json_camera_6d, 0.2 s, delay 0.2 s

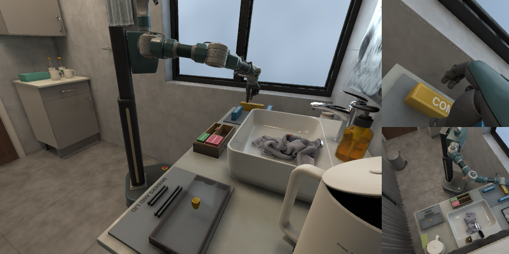R 389 -187 1227, -2 91 42, 47 -36 81, 62, tips 15 9 124, 24 86 126, 7 84 125, -10 40 66, -22 39 60. Base. Camera 426, 0 -91 -42
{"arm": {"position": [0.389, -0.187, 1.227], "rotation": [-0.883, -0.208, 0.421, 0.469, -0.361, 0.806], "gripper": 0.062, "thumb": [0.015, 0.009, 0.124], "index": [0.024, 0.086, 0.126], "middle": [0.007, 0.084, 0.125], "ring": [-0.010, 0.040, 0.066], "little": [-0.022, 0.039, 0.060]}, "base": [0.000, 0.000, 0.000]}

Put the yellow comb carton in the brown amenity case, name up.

{"arm": {"position": [0.387, -0.167, 1.238], "rotation": [-0.883, -0.208, 0.421, 0.469, -0.362, 0.805], "gripper": 0.048, "thumb": [0.015, 0.016, 0.124], "index": [0.024, 0.077, 0.126], "middle": [0.007, 0.077, 0.125], "ring": [-0.010, 0.040, 0.066], "little": [-0.022, 0.039, 0.060]}, "base": [0.000, 0.000, 0.000]}
